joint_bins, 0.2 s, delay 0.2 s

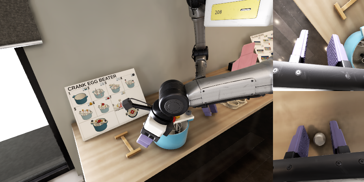R joints -22 10 -38 102 20 -60 121, 161 9 22, 1 50 -87, 100 -1 0, 41. L joints 59 26 -77 65 -109 47 -12, 662 129 209, 33 -37 -87, -75 -67 0, 38. Torso joints 564. Base. Camera 837 458 555, -40 -81 -44, -87 49 -11

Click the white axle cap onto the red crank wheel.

128 128 128 128 128 128 128 2 128 128 128 128 128 128 128 103 128 128 128 128
